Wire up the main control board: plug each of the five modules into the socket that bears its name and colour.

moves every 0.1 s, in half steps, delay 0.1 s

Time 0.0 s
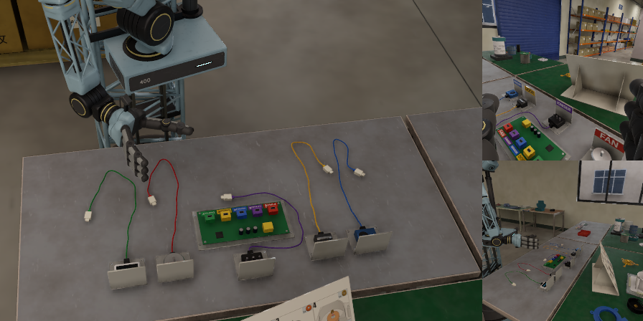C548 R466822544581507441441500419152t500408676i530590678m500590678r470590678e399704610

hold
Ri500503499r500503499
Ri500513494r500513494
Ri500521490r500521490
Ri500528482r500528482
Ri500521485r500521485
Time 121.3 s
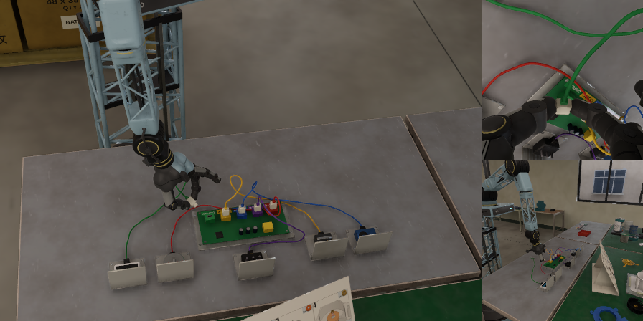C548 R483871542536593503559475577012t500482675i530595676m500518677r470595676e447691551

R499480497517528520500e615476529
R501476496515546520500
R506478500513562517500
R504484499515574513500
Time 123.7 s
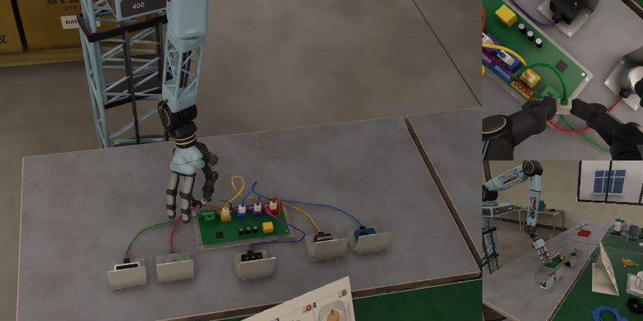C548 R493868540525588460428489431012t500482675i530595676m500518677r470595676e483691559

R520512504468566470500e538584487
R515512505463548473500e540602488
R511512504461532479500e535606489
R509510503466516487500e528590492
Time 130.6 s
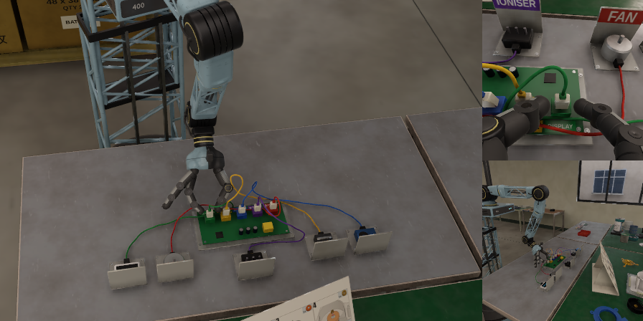C548 R496880545511560420401498484031t500470676i530624657m500525678r470625657e497732556

R485448584t500492500m500512500e520490511
R483448589t500495500m500511500e527500515
R483452591
R481460590
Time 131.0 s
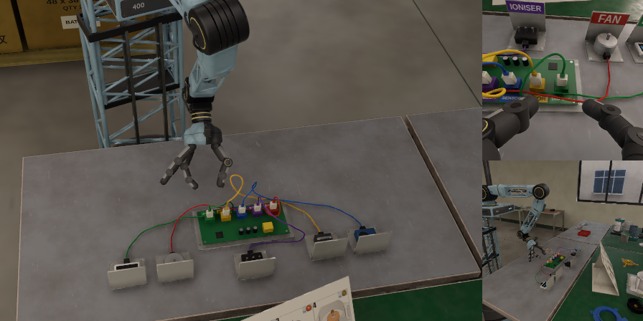C548 R494870561511560421401498484055t500458676i530624657m500537678r470625657e501729558

R478466585
R482476566
R487486544
R493494521
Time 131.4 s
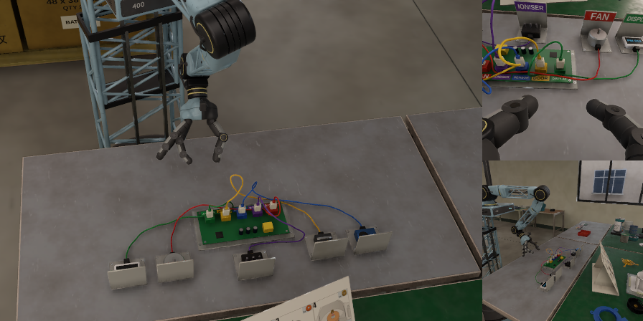C548 R490862578511560421401498484060t500457676i530624657m500540678r470625657e504734559

hold
hold
hold
hold
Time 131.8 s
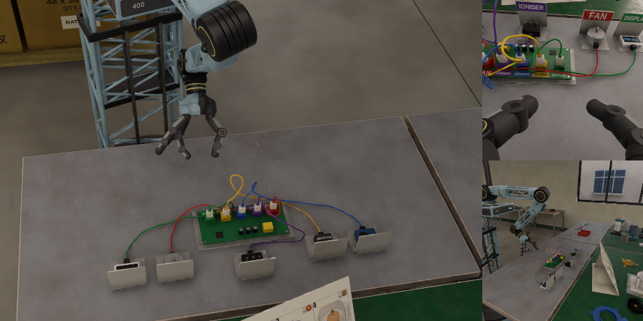C548 R489861581511560420401498484060t500457676i530624657m500540678r470625657e505736560

hold
hold
hold
hold
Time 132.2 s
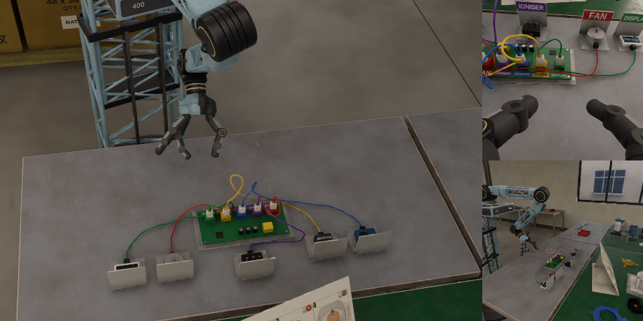C548 R489861581511560420401498484060t500457676i530624657m500540678r470625657e505736560

hold
hold
hold
hold
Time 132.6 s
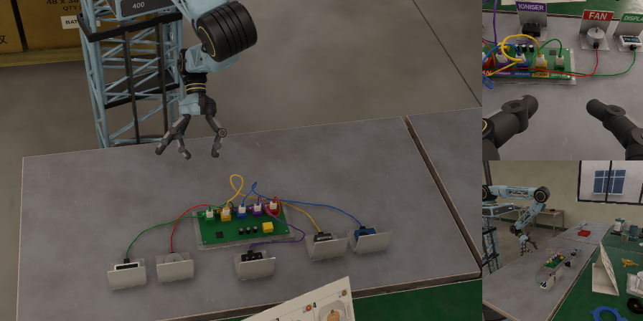C548 R489861581511560420401498484060t500457676i530624657m500540678r470625657e505736560

done
